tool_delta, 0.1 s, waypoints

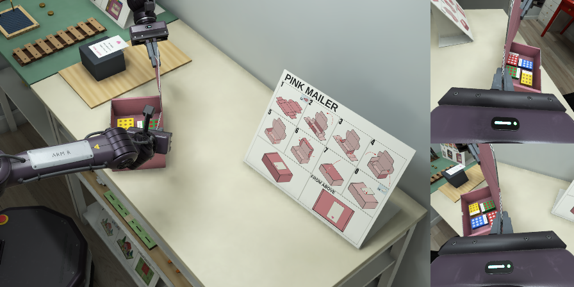R -158 1110 1099, 16 53 84, 98 2 -20, 3. L -183 1111 1391, 25 53 -81, -95 -2 -31, 2. Base. Camera 2090, 0 73 69, 100 0 0

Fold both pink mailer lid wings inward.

R500494500485500509501 L501506501515500490501 B500500500
